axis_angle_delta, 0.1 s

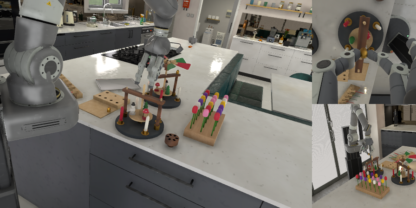R 517 41 264, -3 -1 -100, -84 -54 4, 11, tips 0 -19 175, 30 95 176, 0 16 177, -30 95 176. Base. Camera -23 -698 569, 56 71 -43, 82 -56 14

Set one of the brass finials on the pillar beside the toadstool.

position: 1.9 -3.4 -2.0; rotation: -0.05 -0.05 -1.00 1.5; gripper: 0.0; thumb: 0.0 2.7 -1.4; index: 0.0 0.0 0.0; middle: 0.0 -4.2 -2.5; ring: 0.0 0.0 0.0
base: 0.0 0.0 0.0
